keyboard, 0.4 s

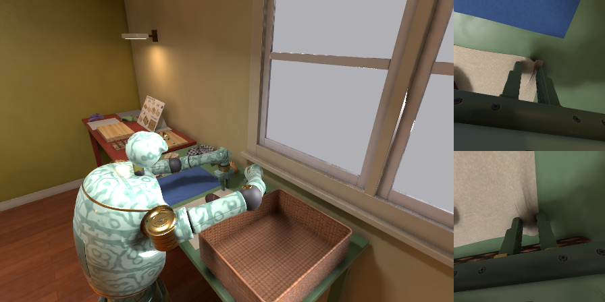R 144 805 997, 8 99 -9, 79 -1 61, 24. L -12 805 1200, 4 100 -5, 79 0 62, 23. Base. Camera 819, 0 43 90, 100 0 0

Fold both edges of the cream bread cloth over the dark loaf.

R> a4 s3 x10 L> a4 s2 x9
